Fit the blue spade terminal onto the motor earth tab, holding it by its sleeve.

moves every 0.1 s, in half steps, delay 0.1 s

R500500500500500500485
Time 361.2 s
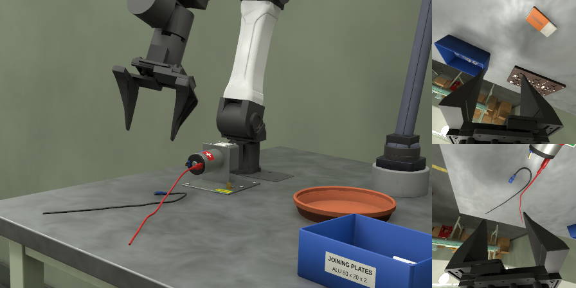C511 R471548546474588459596518478075 L593549447461591488574523437075

R521506508498508490500
R552516521495522473485
R564524523490546453500
R559534516487570431487
R538546503486584420500
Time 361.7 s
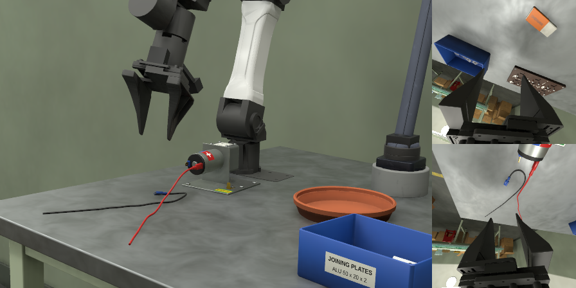C511 R474549547478588459595510469036 L593549447461591488574523437075

R512562490484592419487
R501578485488584425500
R497582483489570441500
R498574486492550458500
R504564493495530473500
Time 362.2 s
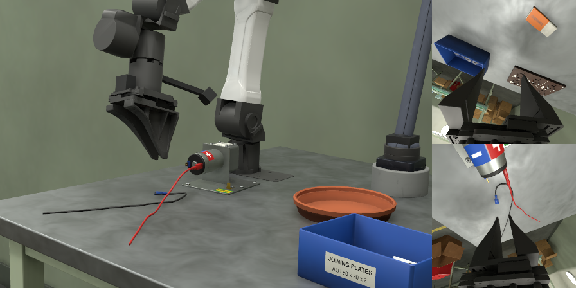C511 R474560548494592462567475430021 L593549447461591488574523437075

R504544493
R502528492495508493500
hold
hold
hold
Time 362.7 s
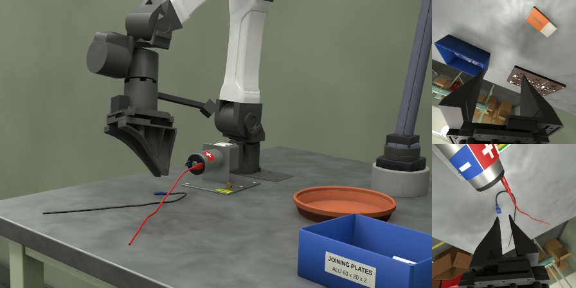C511 R475566548498593462559471425021 L593549447461591488574523437075

hold
hold
hold
R495518502500502500497
R486524506502500505500
R485530508504500506500
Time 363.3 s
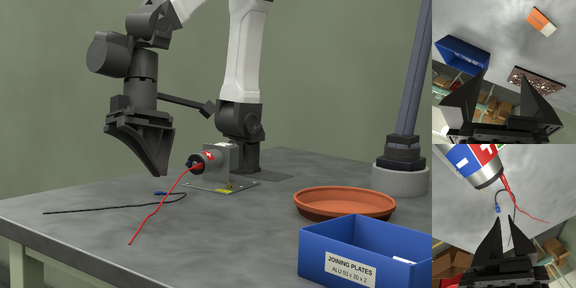C511 R475566548497592462559471425018 L593549447461591488574523437075

R483536507503500508500
R485542508
R487544509503500508500
R487544509504500506500
R489542508
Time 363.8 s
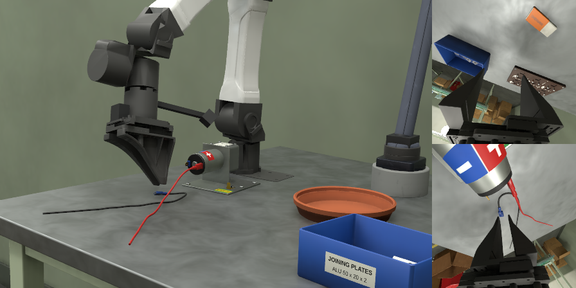C511 R474571549496592462560472425018 L593549447461591488574523437075

R489536508504500504500
R491532509
hold
R492520507
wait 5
R492518507503500504497
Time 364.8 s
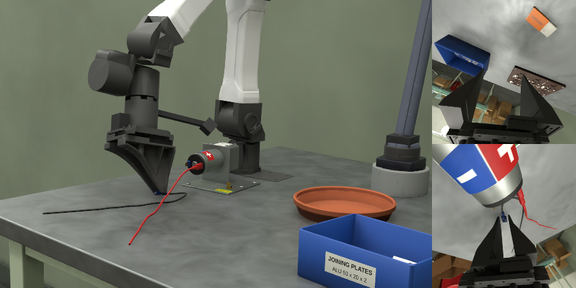C511 R474574549496593463560472425018 L593549447461591488574523437075

hold
hold
R493518505504500502497
hold
R495518506504500502497
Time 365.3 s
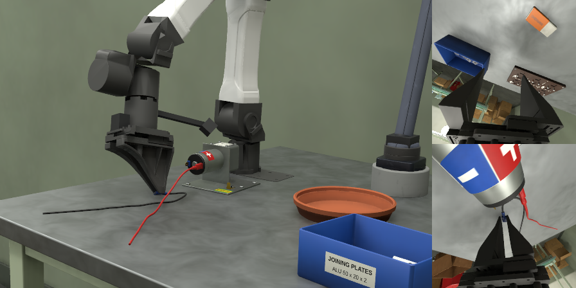C511 R474574549495593463560473425012 L593549447461591488574523437075

hold
R495516506
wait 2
R509476518508490502500
R524436528514476503500
R534402539520448510500
R535378542522420520500
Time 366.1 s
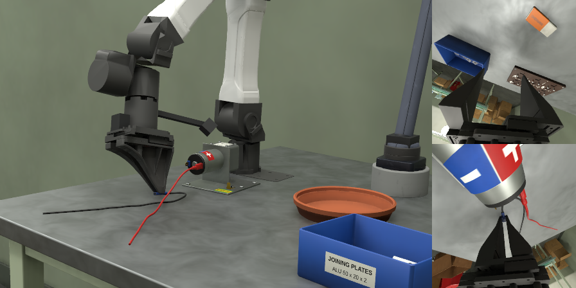C511 R475574550497593464561474426009 L593549447461591488574523437075

R537384538522396527500
R540410545527382527500
R544440551532378525500
R543454553532376525500
R540458549530376526500
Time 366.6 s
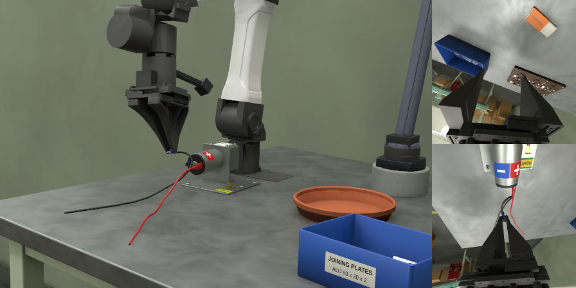C511 R480556552500596471593489464009 L593549447461591488574523437075

R536460545527374527500
R535470546525374526500
R536482549527376522500
R535490546525380521500
R535500542523386520500
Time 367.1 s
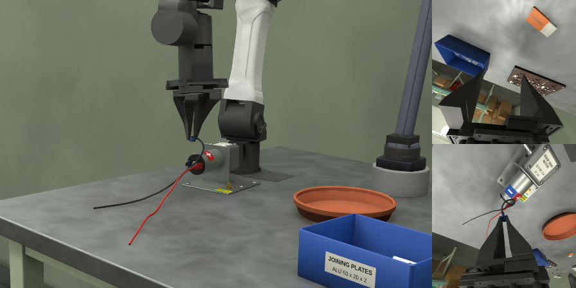C511 R489551556503599485594502533009 L593549447461591488574523437075

R532512529517402520500
R527518513506422519500
R516526508
R507528508502474510500
R499524502
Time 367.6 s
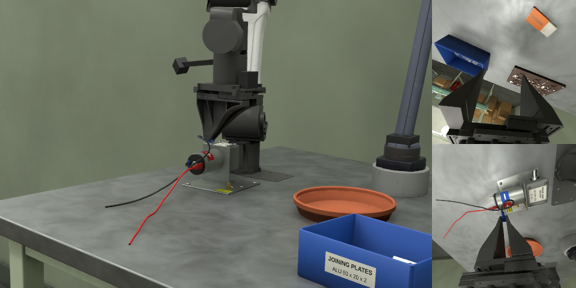C511 R497553560500600494563505578009 L593549447461591488574523437075

hold
hold
hold
hold
hold
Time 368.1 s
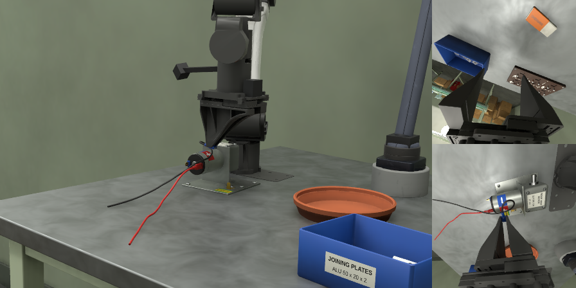C511 R498556561500600495560504580009 L593549447461591488574523437075

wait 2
R509516491498496499496
R519530489499494493500
R521540490501494494500
R514548494502496496509
R508548497504498497500
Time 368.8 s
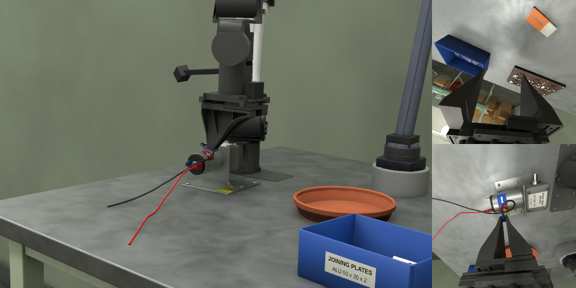C511 R499558560500600495559504581009 L593549447461591488574523437075

R503544499503500499509
R499542502504500502509
R497544505505500503509
R496544512
R495542515509502504500
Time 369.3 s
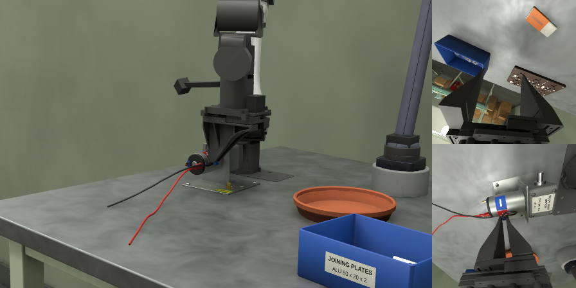C511 R499563560501600496558503581009 L593549447461591488574523437075

R493534519509502504500
R493526519511502505500
R493520519
hold
hold
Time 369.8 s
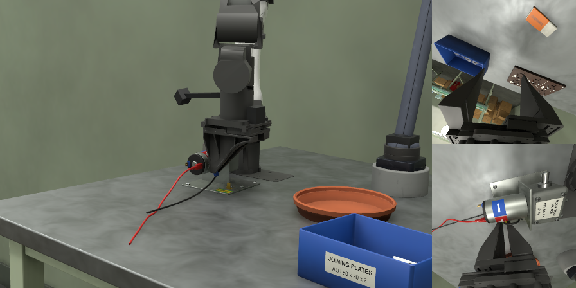C511 R500567561502600497558502581009 L593549447461591488574523437075

R512502512512524499490
R527490509517548493500
R532484507523576489500
R531476500525600490500
R528478498527612491500
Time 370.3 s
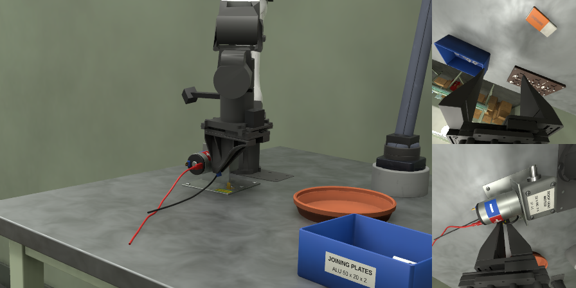C511 R502567561503600503572496570009 L593549447461591488574523437075

R526484506532616494500
R526486511536618495500
R527486509538618496500
R528486507538618499500
R527488504538616499500
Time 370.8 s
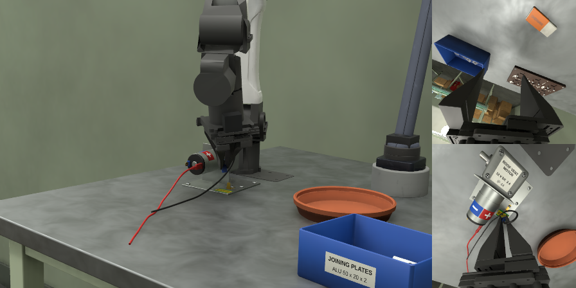C511 R504565560510599513598488515009 L593549447461591488574523437075

R525490503539612502500
R522490500539606502500
R519492498535594502500
R515498496530578502500
R514510498522558500500
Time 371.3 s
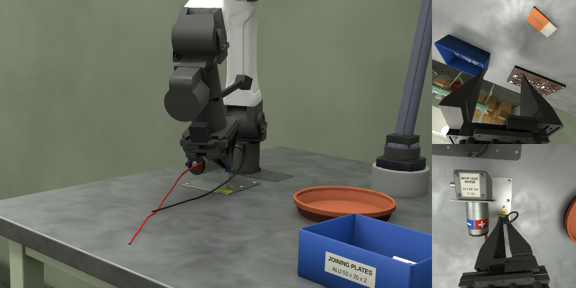C511 R505566559518595523590493457009 L593549447461591488574523437075

R513520500
R511520501
hold
hold
hold
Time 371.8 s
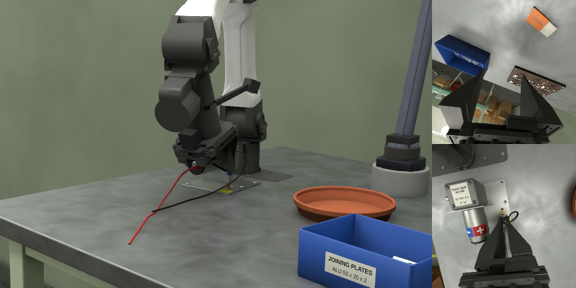C511 R506567560522594527581498442009 L593549447461591488574523437075

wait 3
R503518499497504496500
R500524500497502496500
R500528504
R499526506498502495500
hold
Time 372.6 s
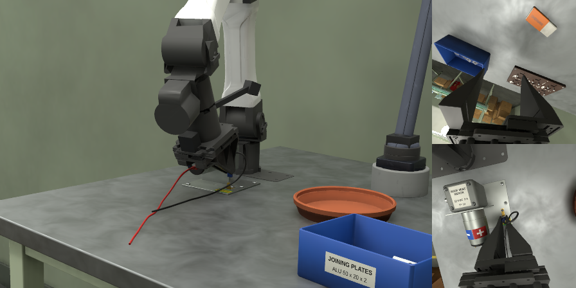C511 R506568560522594527581498441009 L593549447461591488574523437075

R499518502
hold
hold
hold
hold
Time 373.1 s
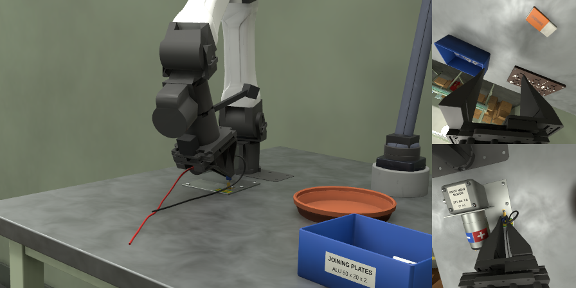C511 R506570561522594526580498441009 L593549447461591488574523437075

hold
R503514499497500496500
R504516497
R503518499
hold
R502516496
hold
R502516496
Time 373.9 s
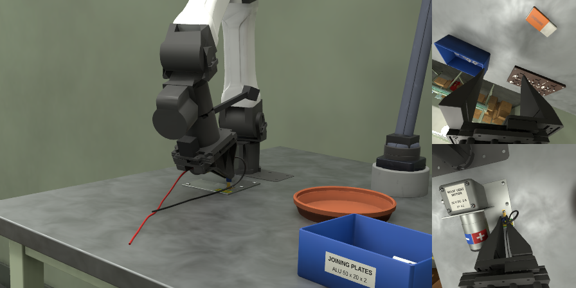C511 R506570561522594526580497441009 L593549447461591488574523437075

R502518496
R500522496497500496500
R497526492496500498500
R497526492
hold
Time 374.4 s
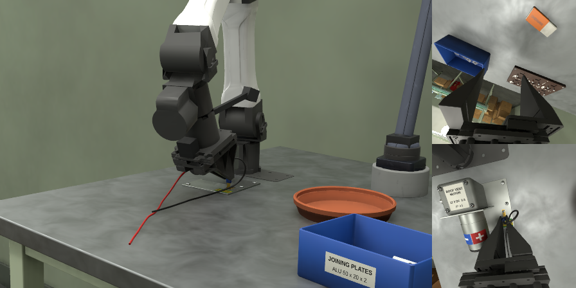C511 R506571561522594526580497441009 L593549447461591488574523437075

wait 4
R486530478487498509500
R477538462479498521500
R466550447471498526500
R457562434465498530500
R451572424462498532500
R444580414459496533500
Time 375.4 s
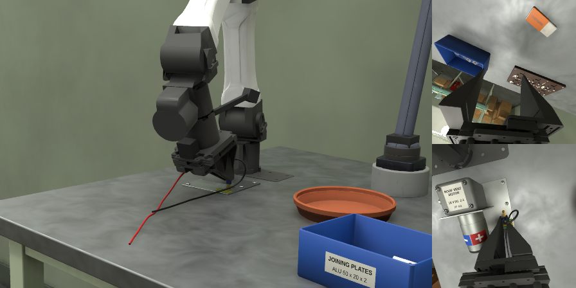C511 R506572561521595525581498441009 L593549447461591488574523437075

R440584405455496536500
R436586399453496537500
R434582398
R439580403455498536500
R451564422465498530500
R468544448476498522500
R486522475488498510500
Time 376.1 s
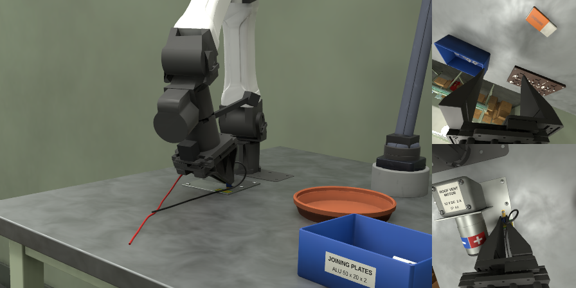C511 R506573561521595524581497441009 L593549447461591488574523437075

R501500498500500500500
R507484508506500496500
R511470514509502495500
R511468514509502495500
R510472512
R504486506505500498500
R500502500502500501500
R498504499
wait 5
R500504500502500501510
R500504500502500501507
hold
hold
R498498499
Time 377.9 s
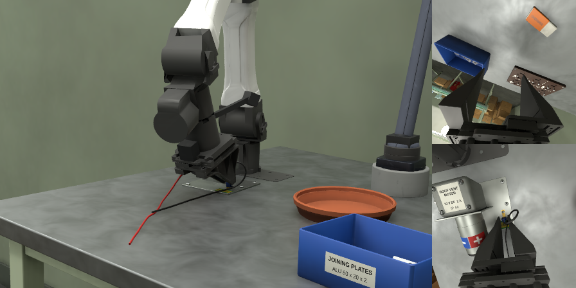C511 R506573561521595524581497441016 L593549447461591488574523437075

R494486499499500502500
R490474497496498503500
R485462495489500508500
R483442485478500514500
R485422472461500521500
R489406454444498523519
R495398433430496524500
R503406435432492520500
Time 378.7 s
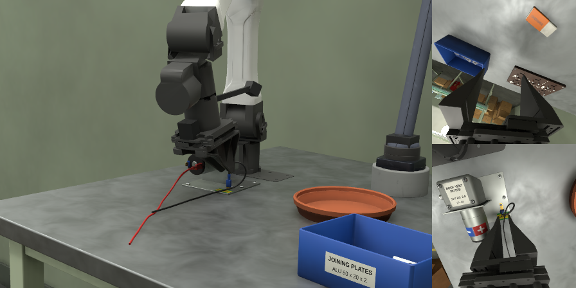C511 R504565557515598510581494441030 L593549447461591488574523437075

R511428450443486516500
R512454466457486510500
hold
hold
hold
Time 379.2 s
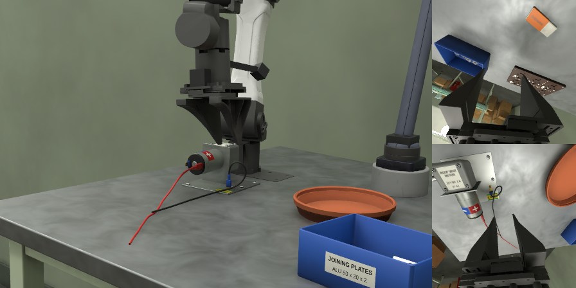C511 R505552551505598480585485449035 L593549447461591488574523437075

hold
hold
hold
hold
hold
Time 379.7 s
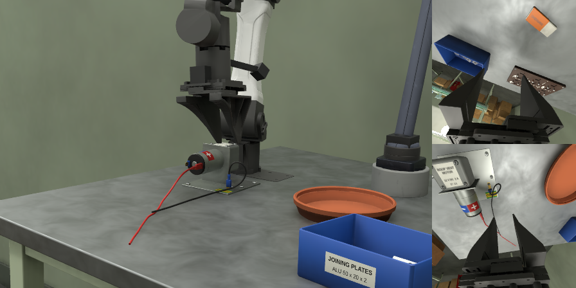C511 R505552550504598478585485449035 L593549447461591488574523437075

hold
hold
hold
hold
hold
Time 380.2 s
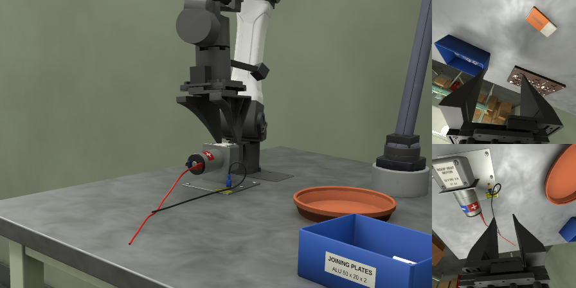C511 R505552550504598478585485450035 L593549447461591488574523437075

done
